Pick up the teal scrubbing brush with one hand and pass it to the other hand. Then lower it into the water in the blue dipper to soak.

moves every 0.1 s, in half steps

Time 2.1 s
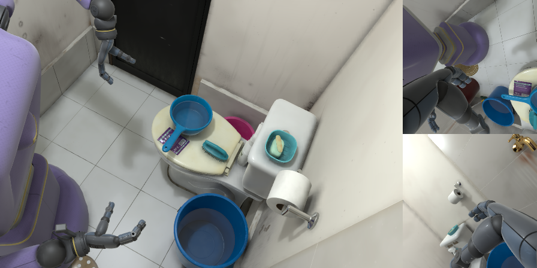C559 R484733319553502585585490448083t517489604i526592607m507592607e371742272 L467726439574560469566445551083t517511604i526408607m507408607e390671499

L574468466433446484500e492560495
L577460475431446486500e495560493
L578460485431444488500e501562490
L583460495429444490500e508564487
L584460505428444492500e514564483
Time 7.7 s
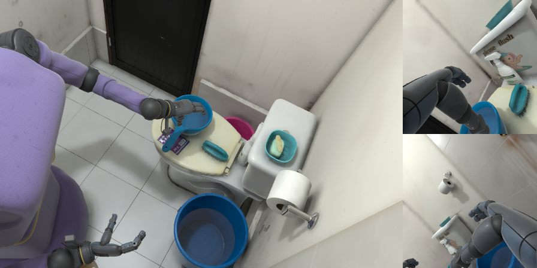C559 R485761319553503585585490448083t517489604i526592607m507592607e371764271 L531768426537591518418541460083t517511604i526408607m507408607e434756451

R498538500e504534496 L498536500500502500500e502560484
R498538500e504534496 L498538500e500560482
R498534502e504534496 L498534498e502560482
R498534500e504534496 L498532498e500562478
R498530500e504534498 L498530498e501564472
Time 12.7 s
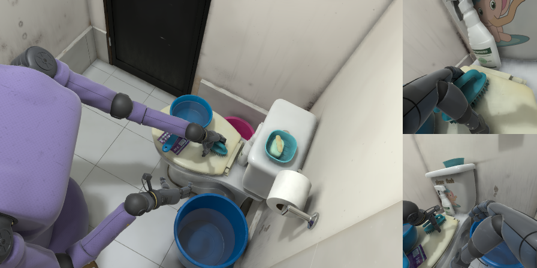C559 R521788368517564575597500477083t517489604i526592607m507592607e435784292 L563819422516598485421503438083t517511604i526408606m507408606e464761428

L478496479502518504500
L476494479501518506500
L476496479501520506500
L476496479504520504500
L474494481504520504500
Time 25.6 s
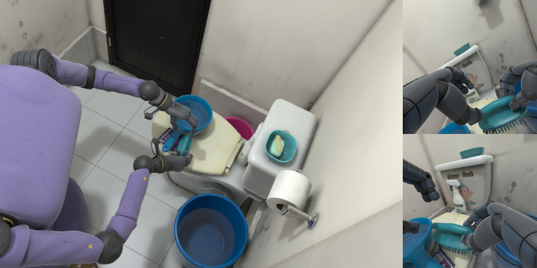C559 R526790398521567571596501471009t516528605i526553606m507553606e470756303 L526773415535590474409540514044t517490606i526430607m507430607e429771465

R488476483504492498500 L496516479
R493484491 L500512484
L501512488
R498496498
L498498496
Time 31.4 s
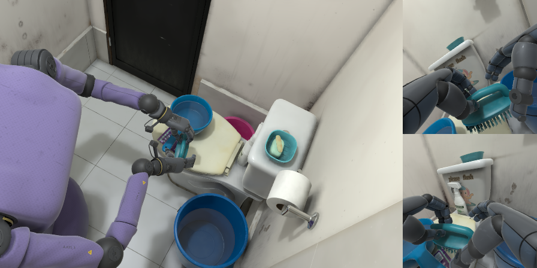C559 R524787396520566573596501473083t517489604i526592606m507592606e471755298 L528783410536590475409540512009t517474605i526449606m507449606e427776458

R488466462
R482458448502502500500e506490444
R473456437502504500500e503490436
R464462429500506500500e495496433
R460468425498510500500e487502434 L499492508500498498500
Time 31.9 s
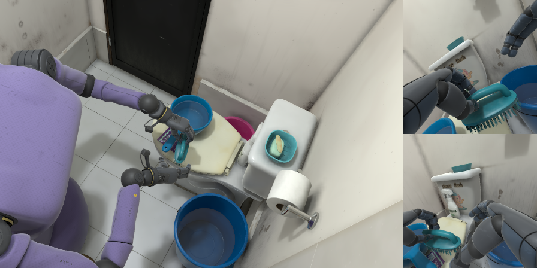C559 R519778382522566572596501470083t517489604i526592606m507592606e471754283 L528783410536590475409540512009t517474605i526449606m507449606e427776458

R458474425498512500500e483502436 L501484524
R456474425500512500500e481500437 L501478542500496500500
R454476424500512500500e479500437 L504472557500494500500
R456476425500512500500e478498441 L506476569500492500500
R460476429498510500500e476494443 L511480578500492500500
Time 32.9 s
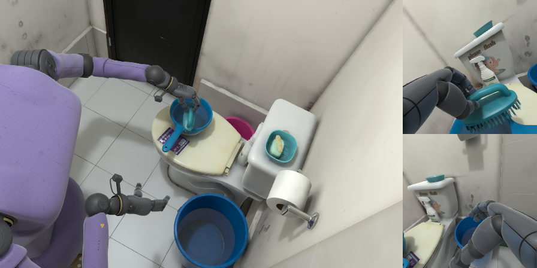C559 R501769350533567566589501455083t517489604i526592606m507592606e462752257 L534778447539590480408540499009t517474605i526449606m507449606e424765474

L512498572500492500500
L509498561502494500500
L507498549502496498500
L504496533500496498500
hold
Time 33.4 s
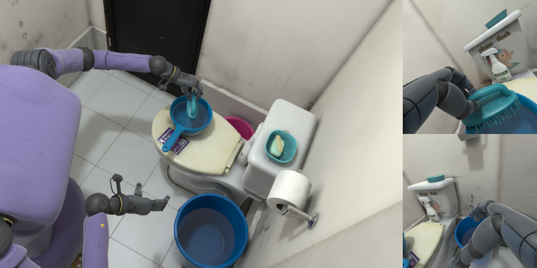C559 R501769350533567566589500455083t517489604i526592606m507592606e462752257 L536779461540590482409540495009t517474605i526449606m507449606e424761478

hold
hold
L498506498
L498516498
L498530500
L496538500
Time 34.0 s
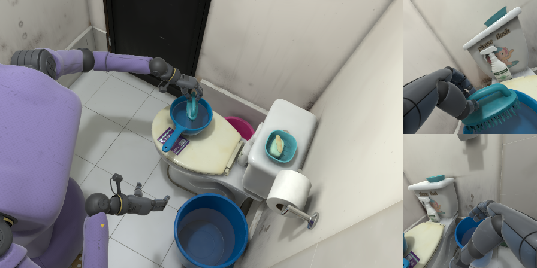C559 R501769350533567566589500455083t517489604i526592606m507592606e462752257 L536783461541590482409540495009t517474605i526449606m507449606e423762477

L496544498
L498544498
L498538500
L498532500
L498526500
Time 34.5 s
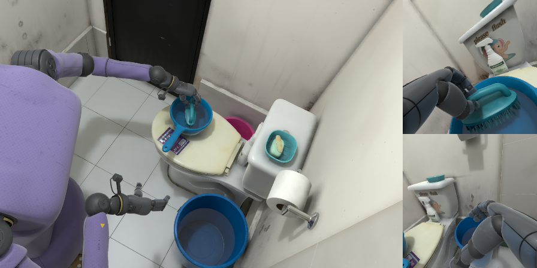C559 R501769350533567566589500455083t517489604i526592606m507592606e462752257 L537795461541590482409540495009t517474605i526449606m507449606e423765474

L498522498
L498518500
L498518500500502502500
L498518500
L498516498
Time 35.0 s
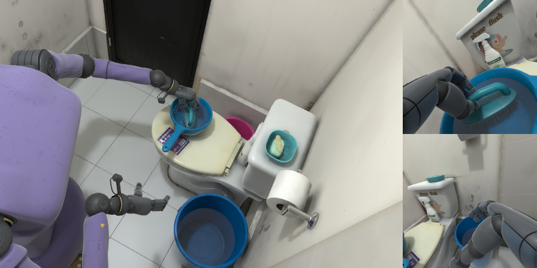C559 R501769350533567566589500455083t517489604i526592606m507592606e462752257 L537801461540590482408540496009t517474605i526449606m507449606e423766474

L498514498
L498512500
L498510500
L498508498t504467484i500523487m500514494
L498506498
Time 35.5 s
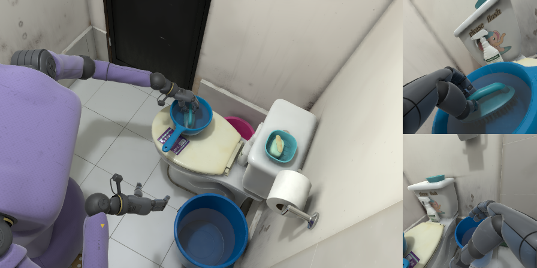C559 R501769350533567566589500455083t517489604i526592606m507592606e462752257 L537805461540590481408539495009t517474605i526449606m507449606e424767473

L498504500
L498502500
hold
hold
hold
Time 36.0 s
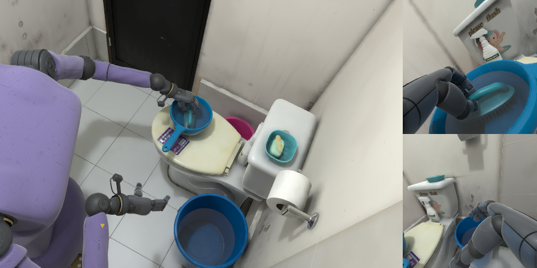C559 R501769350533567566589500455083t517489604i526592606m507592606e462752257 L537806461540590482408540496009t517474605i526449607m507449607e424767472

Lt503472488i500518490m500509496
Lt500496500i500496500m500490502
Lt499524502i500473503m500468502
Lt500535500i500462500m500462500
Lt500535498i500465498m500467498
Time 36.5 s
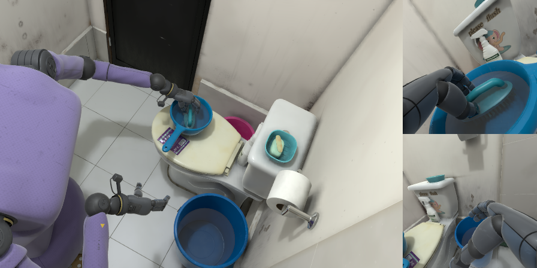C559 R501769350533567566589500455083t517489604i526592606m507592606e462752257 L537806461540590482408539496049t517490608i526426609m507426609e424767472

Lt500523496i500482497
Lt500510497
hold
Lt500501500
hold
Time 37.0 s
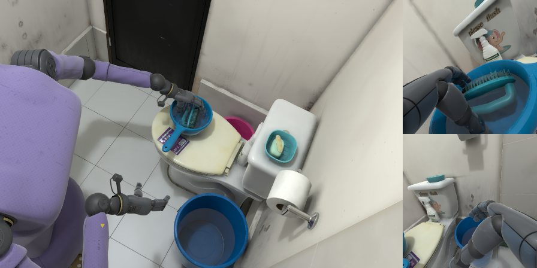C559 R501769350533567566589500455083t517489604i526592606m507592606e462752257 L537806461540590482408539496083t517512604i526408606m507408606e424767472

hold
hold
hold
hold
hold
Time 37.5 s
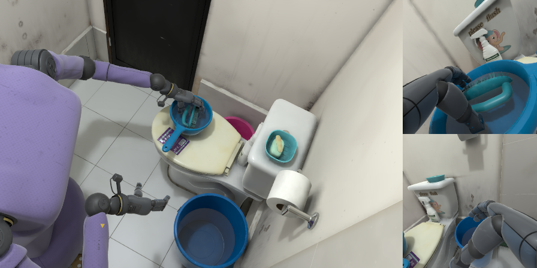C559 R501769350533567566589500455083t517489604i526592606m507592606e462752257 L537806461540590482408539496083t517512604i526408606m507408606e424767472

hold
hold
hold
hold
hold
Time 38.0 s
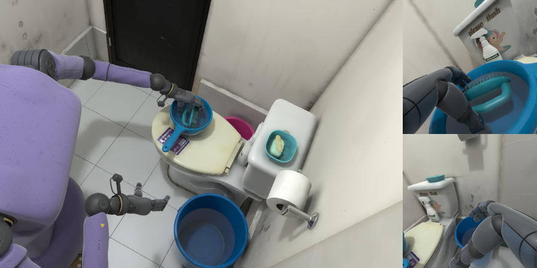C559 R501769350533567566589500455083t517489604i526592606m507592606e462752257 L537806461540590482408539496083t517512604i526408606m507408606e424767472

hold
hold
L498490500
L496478500
L496464500
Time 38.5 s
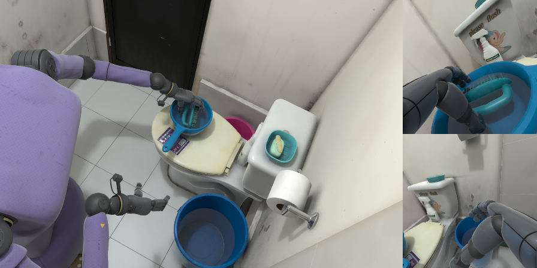C559 R501769350533567566589500455083t517489604i526592606m507592606e462752257 L536805461540590482408539495083t517512604i526408606m507408606e423767473

L496454500
L494444499500500498500
L492434499500498498500
L484426498502498496500
L472422497507496493500
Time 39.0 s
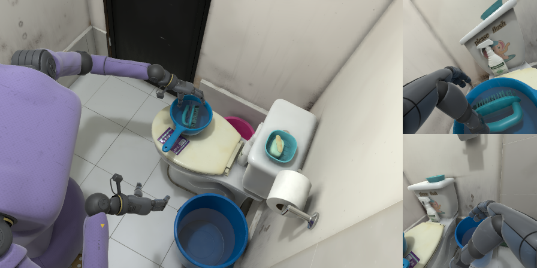C559 R501769350533567566589500455083t517489604i526592606m507592606e462752257 L534789461541589483409541495083t517512604i526408606m507408606e420764476

L460422496509494489500
L452428497512490487500
L448438496512490485500
L450446494512490485500
L458454495512492487500
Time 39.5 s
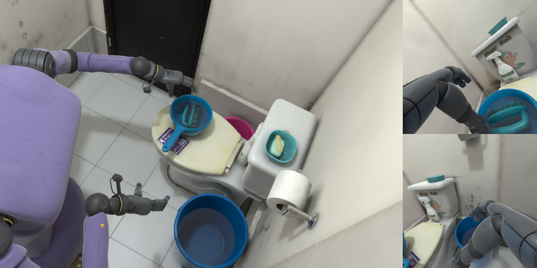C559 R501769350533567566589500455083t517489604i526592606m507592606e462752257 L522772460553585496415552492083t517512604i526408606m507408606e408766477

L464462496509494489500
L474474497507496493500
hold
hold
hold
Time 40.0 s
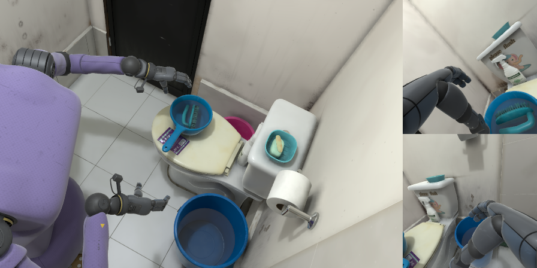C559 R501769350533567566589500455083t517489604i526592606m507592606e462752257 L517767460557582502418557492083t517512604i526408606m507408606e403767475

L498496500
hold
hold
hold
hold
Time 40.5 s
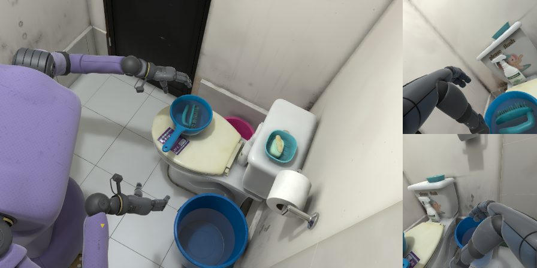C559 R501769350533567566589500455083t517489604i526592606m507592606e462752257 L517767460557582502418557492083t517512604i526408606m507408606e403767475

hold
hold
hold
hold
hold
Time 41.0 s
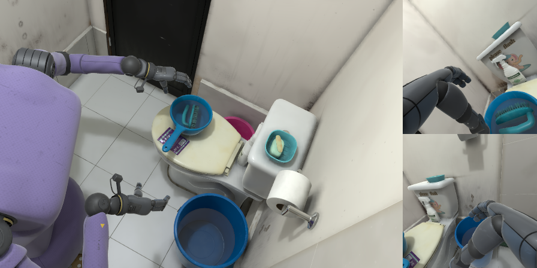C559 R501769350533567566589500455083t517489604i526592606m507592606e462752257 L517767460557582502418557492083t517512604i526408606m507408606e403767475

hold
hold
hold
hold
hold
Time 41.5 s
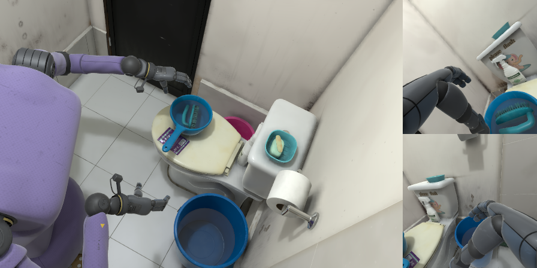C559 R501769350533567566589500455083t517489604i526592606m507592606e462752257 L517767460557582502418557492083t517512604i526408606m507408606e403767475

done
